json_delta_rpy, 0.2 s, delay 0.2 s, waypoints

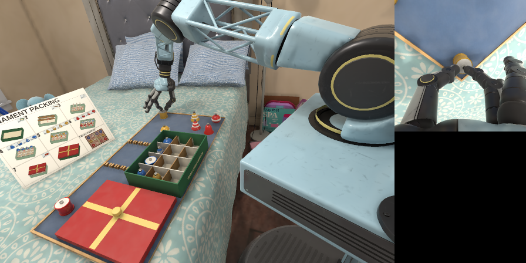R 945 -121 73, 8 21 -97, 37 90 22, 7, tips 0 -12 176, 30 103 173, 0 18 178, -30 103 173. Base. Camera 9 462 570, 64 -55 -54, -70 -70 -12

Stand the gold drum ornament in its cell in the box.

{"arm": {"position": {"x": 0.0, "y": 1.7, "z": 1.3}, "rotation": {"roll": -0.1, "pitch": 0.6, "yaw": 0.0}, "grip": 0.00, "thumb": {"thumb_x": 0.0, "thumb_y": 13.7, "thumb_z": -6.5}, "index": {"index_x": 0.0, "index_y": -8.0, "index_z": 3.3}, "middle": {"middle_x": 0.0, "middle_y": -22.1, "middle_z": -9.5}, "ring": {"ring_x": 0.0, "ring_y": -7.9, "ring_z": 3.3}}, "base": {"forward": 0.5, "left": 0.0, "turn_left": 0.0}}
